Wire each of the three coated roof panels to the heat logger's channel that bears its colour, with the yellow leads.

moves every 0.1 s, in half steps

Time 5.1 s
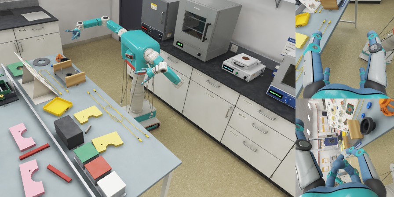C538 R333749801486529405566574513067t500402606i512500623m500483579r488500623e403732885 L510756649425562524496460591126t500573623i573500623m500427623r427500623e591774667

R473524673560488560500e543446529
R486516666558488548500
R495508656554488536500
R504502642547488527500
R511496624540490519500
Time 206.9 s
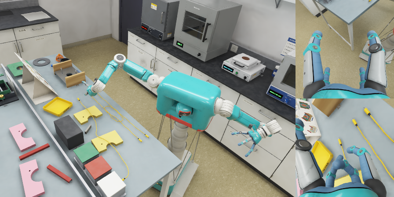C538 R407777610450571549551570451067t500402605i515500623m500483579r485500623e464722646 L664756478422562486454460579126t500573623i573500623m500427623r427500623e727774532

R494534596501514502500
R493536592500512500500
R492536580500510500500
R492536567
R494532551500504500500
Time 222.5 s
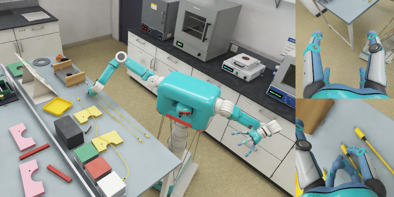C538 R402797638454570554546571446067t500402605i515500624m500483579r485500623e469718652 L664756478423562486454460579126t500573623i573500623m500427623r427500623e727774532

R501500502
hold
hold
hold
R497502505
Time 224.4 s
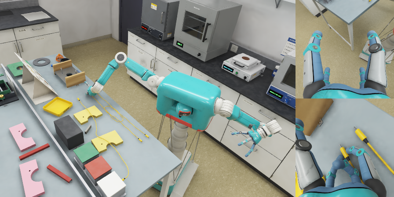C538 R401799640454570554545571446067t500402605i513500624m500483579r486500623e468720652 L664756478423562486454460579126t500573623i573500623m500427623r427500623e727774532

Ri498500500r502500500
Ri498500500r502500500
Ri498500500r502500500
Ri498500500r502500500
Ri498500500
Ri497500500r502500500
Ri497500499
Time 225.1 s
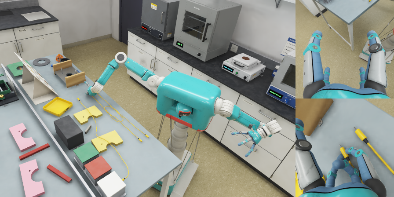C538 R401799640454570554545571446067t500402605i511500624m500483579r488500623e468720652 L664756478423562486454460579126t500573623i573500623m500427623r427500623e727774532

Ri496500498
Ri495500498r502500500
R500496500
R500492500i495500498
R500488500
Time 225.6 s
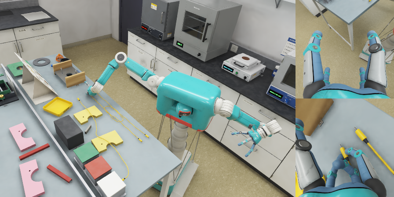C538 R401799640454570554545571446067t500402605i509500624m500483579r487500625e468719652 L664756478423562486454460579126t500573623i573500623m500427623r427500623e727774532

R502486499
hold
hold
hold
hold
R501496502
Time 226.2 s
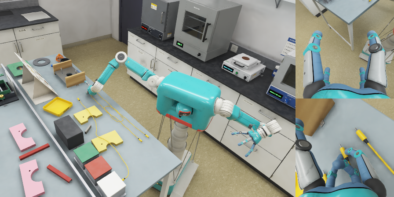C538 R401797640454571554545571446067t500402605i509500624m500483579r487500625e469719652 L664756478423562486454460579126t500573623i573500623m500427623r427500623e727774532

hold
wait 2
R502490499
R502480496
R505472493500502500500
R507472492
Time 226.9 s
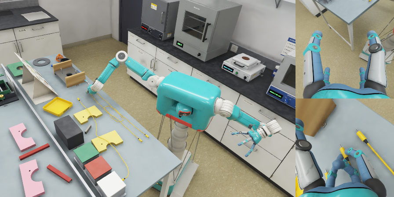C538 R401794639455570555545571446067t500402605i509500624m500483579r487500625e470717652 L664756478423562486454460579126t500573623i573500623m500427623r427500623e727774532

R505482493
hold
hold
hold
hold
R509476488
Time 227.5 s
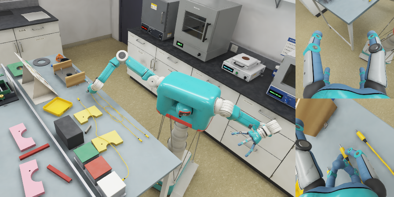C538 R402792638455571555545571446067t500402605i509500624m500483579r487500625e470716653 L664756478423562486454460579126t500573623i573500623m500427623r427500623e727774532

R519456472
R530442454500498500500
R540442438502494499500
R545446424500486500500i501500500r504500499
R547454415500478500500
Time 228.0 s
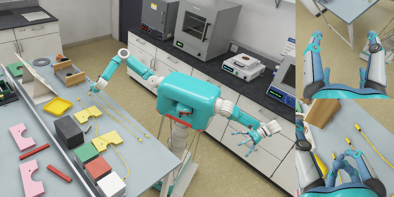C538 R412778622451571551549571449067t500402605i506500623m500483579r491500624e472713653 L664756478423562486454460579126t500573623i573500623m500427623r427500623e727774532

R548462409500470500500
R547468405500468500500
R544474407500466500500
R541480409499464498500
R541484412499464498500
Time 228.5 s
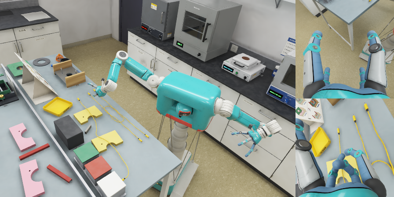C538 R423771597438571533563571467067t500402605i508500623m500483579r492500624e468717649 L664756478423562486454460579126t500573623i573500623m500427623r427500623e727774532

R539486414500464500500
R539488416500464500500e477522464
R538490419499464498500
R538490422499464498500
R539494424500464500500
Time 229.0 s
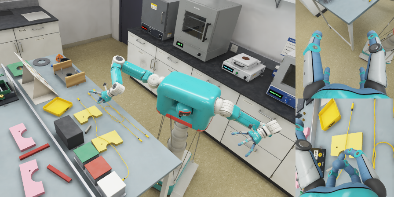C538 R433768574430571511570570489067t500402605i508500623m500483579r492500624e462723641 L664756478423562486454460579126t500573623i573500623m500427623r427500623e727774532

R539494424500464500500
R540494425499466498500
R543494425499466498500
R543496425498464501500
R545500424498464501500
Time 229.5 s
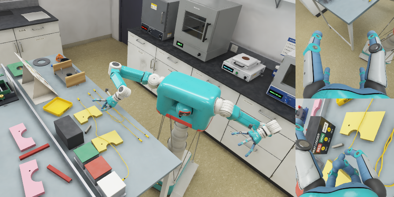C538 R444767553430571488569571512067t500402605i508500623m500483579r492500624e457730629 L664756478423562486454460579126t500573623i573500623m500427623r427500623e727774532

R546500423499464498500
R547502420499464498500e492518448
R547504417500464500500
R549506413500464500500
R548508409499464498500
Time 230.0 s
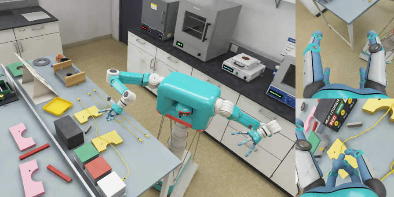C538 R457769529438571466562570535067t500402605i508500623m500483579r492500624e455736613 L664756478423562486454460579126t500573623i573500623m500427623r427500623e727774532

R547510405499466498500
R543514403500470500500
R539520401500476500500
R532524398497480500500
R525532399e527524418
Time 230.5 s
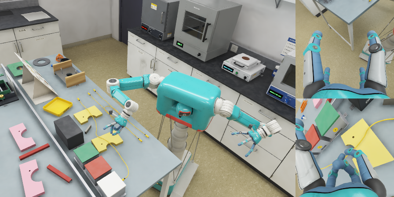C538 R467775502448571453552570548067t500402605i508500623m500483579r492500624e458744592 L664756478423562486454460579126t500573623i573500623m500427623r427500623e727774532

R515538402
R504550411
R494560424
R481560444
R475554459 L501496502
